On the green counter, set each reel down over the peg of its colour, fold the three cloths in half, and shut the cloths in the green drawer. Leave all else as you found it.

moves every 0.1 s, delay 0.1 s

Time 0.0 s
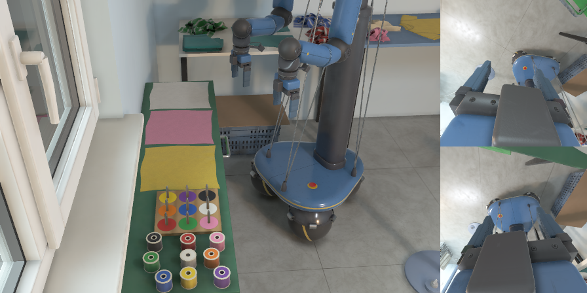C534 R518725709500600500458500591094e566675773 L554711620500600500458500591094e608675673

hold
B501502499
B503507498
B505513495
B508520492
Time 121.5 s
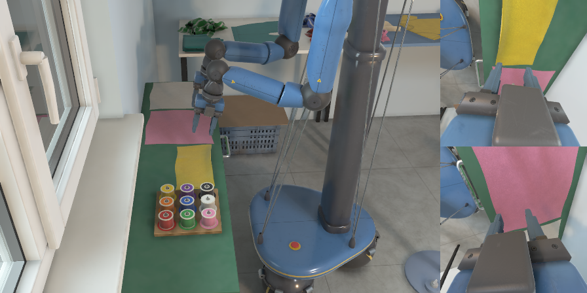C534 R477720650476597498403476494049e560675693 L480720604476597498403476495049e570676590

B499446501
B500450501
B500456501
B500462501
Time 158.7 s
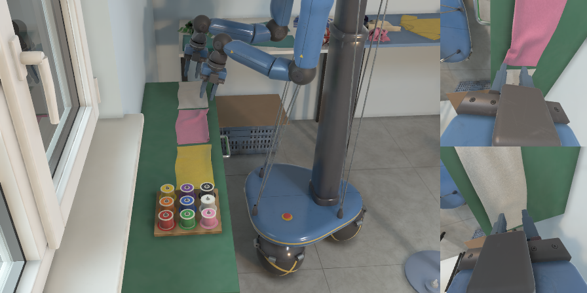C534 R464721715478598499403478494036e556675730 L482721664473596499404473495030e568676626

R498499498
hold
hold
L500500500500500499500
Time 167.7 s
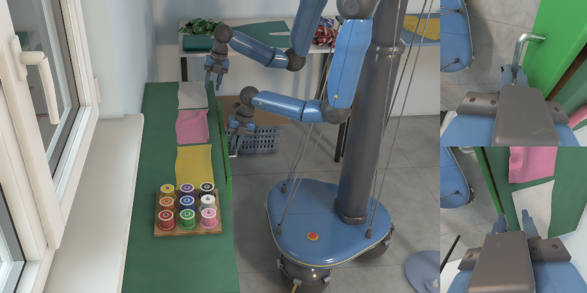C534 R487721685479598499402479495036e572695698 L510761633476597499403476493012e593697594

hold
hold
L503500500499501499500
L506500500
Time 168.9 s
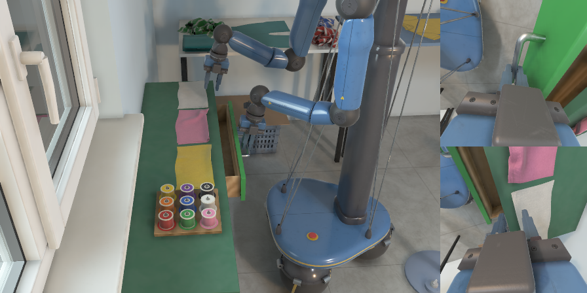C534 R487721685480598499402480495036e571695698 L523761633481598499402481493012e600697589

L518501501500501497500
L518501501
L519501501499501498500
L518501501499501498500
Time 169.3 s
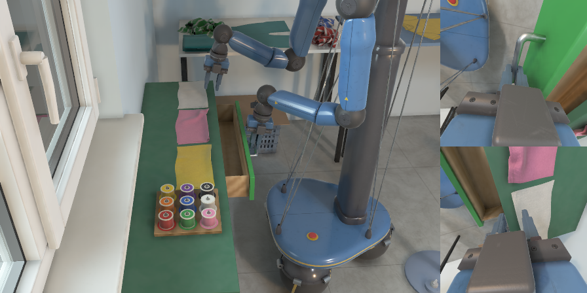C534 R487721685480598499402480495036e571695698 L530761634483599499402483493012e603696587

L515501500500501498500
L512501500500501498500
L508501500
L505501500
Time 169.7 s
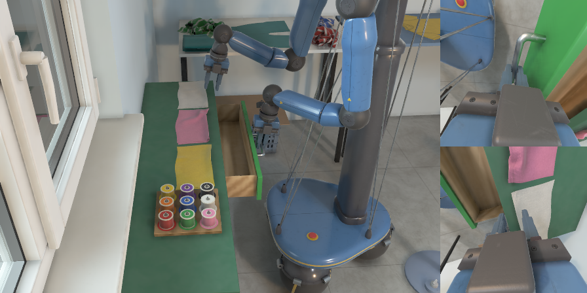C534 R487721685480598499402479495036e571695698 L536761634485599500401485493012e606696584

L503501500
L501501499499501499500
hold
L500501499
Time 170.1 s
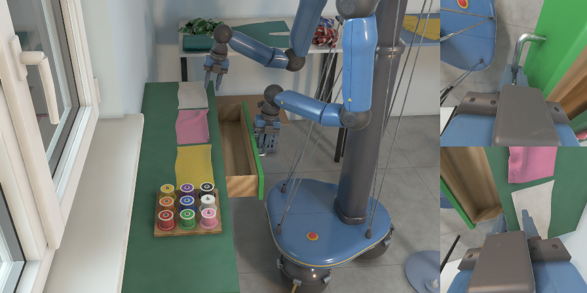C534 R487721685480598499402479495036e571695698 L537761634485599500401485493012e607696583

hold
L503501500499501499500
L505501500
L506501500
L506501500
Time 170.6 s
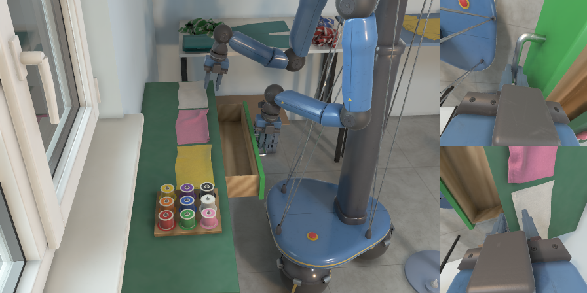C534 R487721685480598499402480495036e571695698 L538761634486599500401486493012e607696583

L507501500500501498500
L507501500
L506501500
L506501500499501499500
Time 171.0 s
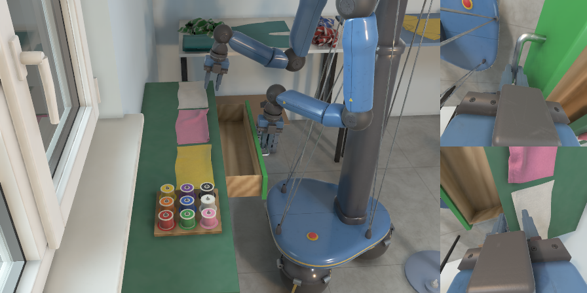C534 R487721685480598499402480495036e571695698 L540761635487599500401487493012e608695582

L506501500
L506501500
L506501500499501498500
L507501500
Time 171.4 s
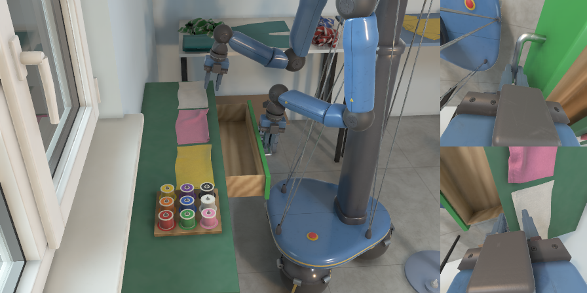C534 R487721685480598499402479495036e571695698 L543761635487599500401487493012e608695580

L507501500
L506501500
L506501500500501499500
L506501500
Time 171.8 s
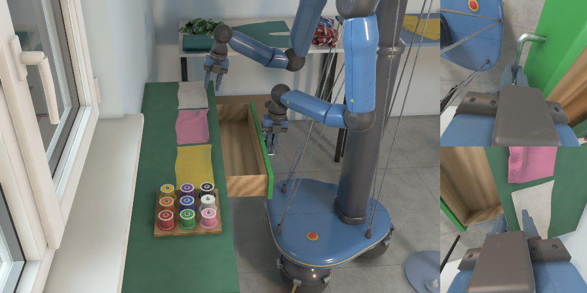C534 R487721685480598499402480495036e571695698 L545761635488599500401488493012e609695579

L506501500500501498500
L506501500
L506501500
L507501500
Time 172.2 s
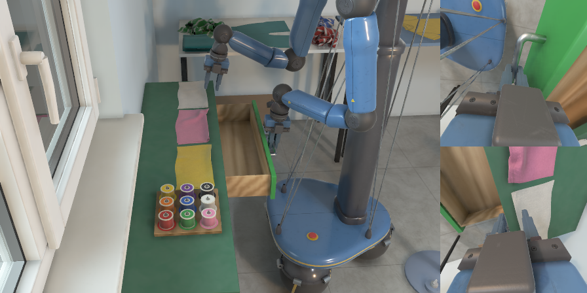C534 R487721685480598499402480495036e571695698 L548761635490599500401490493012e610694578

L506501500499501499500
L506501500
L506501500
L506501500500501498500
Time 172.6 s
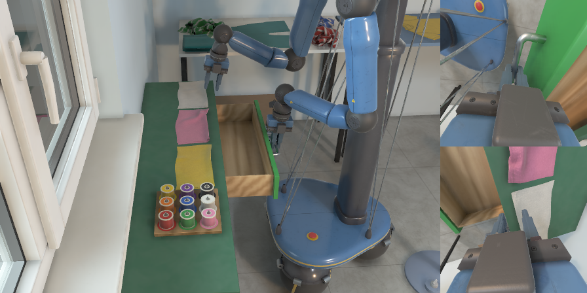C534 R487721685480598499402480495036e571695698 L550761635490600500401490493012e610694577

L506501500
L507501500
L507501500499501499500
L506501500
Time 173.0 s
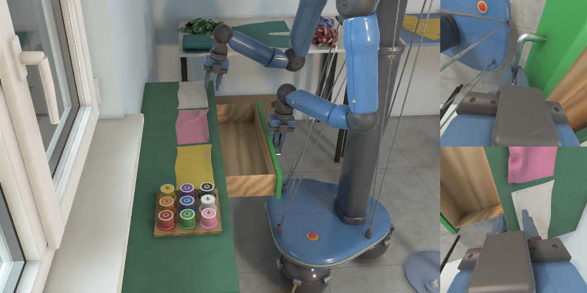C534 R487721685480598499402480495036e571695698 L553761635491600500401491493012e611694575

L506501500
L507501500499501498500
L507501500
L507501500
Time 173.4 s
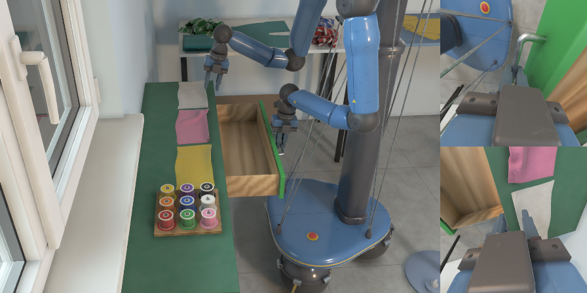C534 R487721685480598499402480495036e571695698 L555761635492600500401492493012e611694574

L500500500500501499500
hold
hold
hold
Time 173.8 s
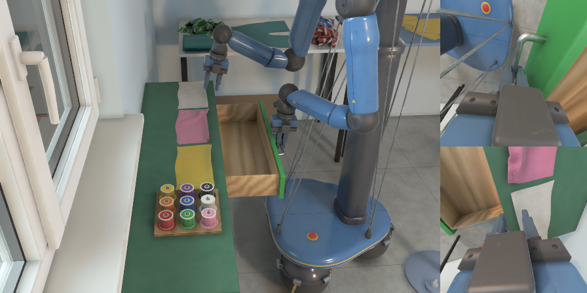C534 R487721685480598499402480495036e571695698 L555761635493600500400493493012e611694575

hold
hold
L501501499500501499510
hold
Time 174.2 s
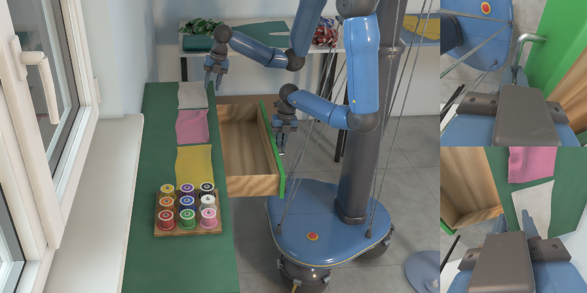C534 R487721685480598499402480495036e571695698 L555761635493600500400493493012e611694574

hold
hold
hold
hold
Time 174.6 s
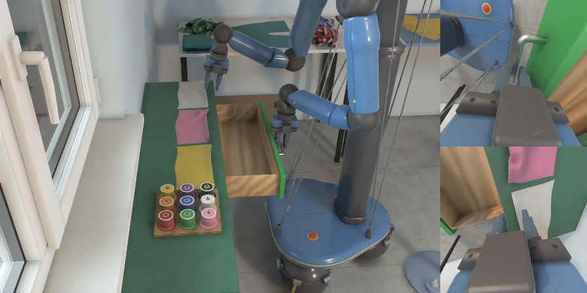C534 R487721685480598499402480495036e571695698 L556761635494600500400494494022e611694575

hold
hold
L500493500
L500485501
L500476501499501500500
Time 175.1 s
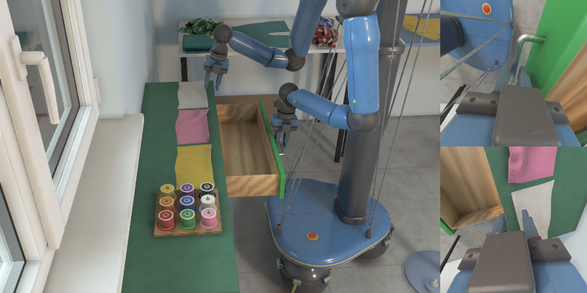C534 R487721685480598499402479495036e571695698 L555759635494600500400494494022e611694575

R500500500500499500500 L499468500499501501500
R500500499 L496461497
R499500497 L492458492500500501504
R499500494500500499500 L488459488500500502500
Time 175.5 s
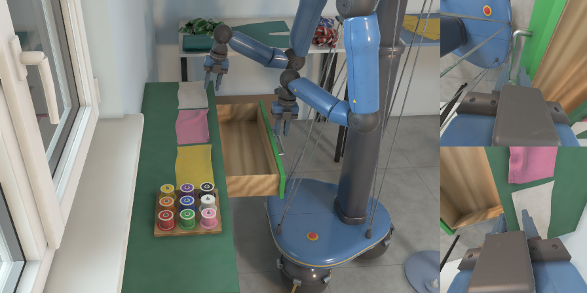C534 R487721684480598499402479494036e571695697 L554741634492600500400492495022e611694575

R500500491 L485462484499500502505
R500501483500500499500 L480472478
R499501473500500498500 L476482472499500501500
R499501465 L473491467
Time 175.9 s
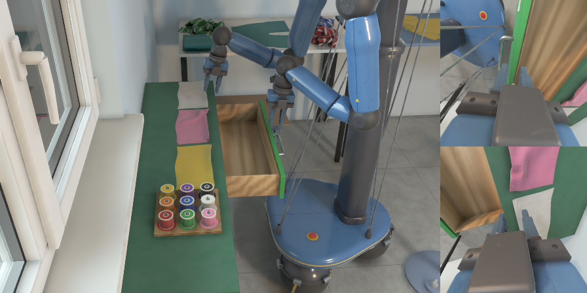C534 R487722678481598499402481495036e570695696 L547729626490600499401490495027e612694578

R499501462500500499500 L471496464500500500503
R499501461500500498500 L470498463
R499501460 L470497464
R499501460500500499500 L470498464
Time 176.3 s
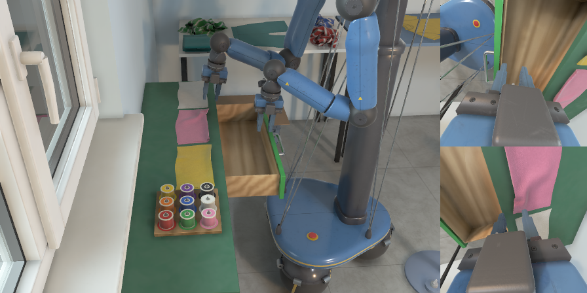C534 R486722661484599499401484494036e565693691 L534727610490600500401490495030e612695587

R499501460500500498500 L471498463499500500503
R498501460 L471497463
R498500460500500499500 L470498463
R499500461499500499500 L470498463
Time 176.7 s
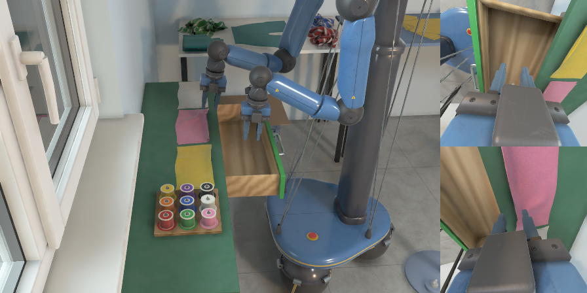C534 R486723643486599500401486495036e559691684 L521726594490600500401490495033e603697593

R499501461499500498500 L470497463
R499501461 L470497464
R499501460500500499500 L470498464499500500504
R499501460500500499500 L471497463
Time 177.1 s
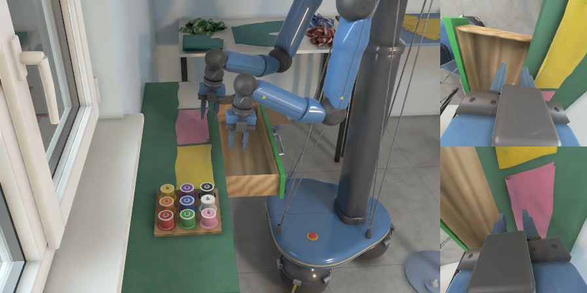C534 R485723626488599500401488495036e554686674 L508725578491600499401491495033e589697592

R499501461500500498503 L471497463500499500505
R499501461 L471498464
R499503462499500498500 L472500465
R498509465499500497500 L474507468499500498500
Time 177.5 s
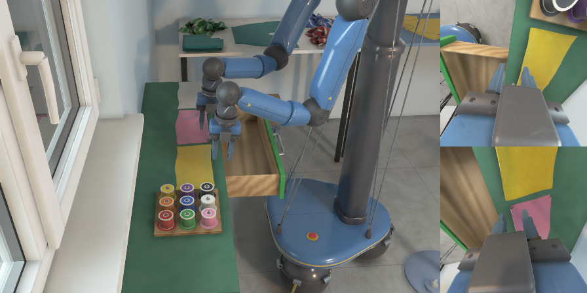C534 R485724606491600500401491495037e547677661 L494724560491600500401491495038e570693584

R498515471500499496500 L477515472499500496500
R499519481500499496500 L484520481500500496500
R499520490 L492520490
R500516497 L497516496
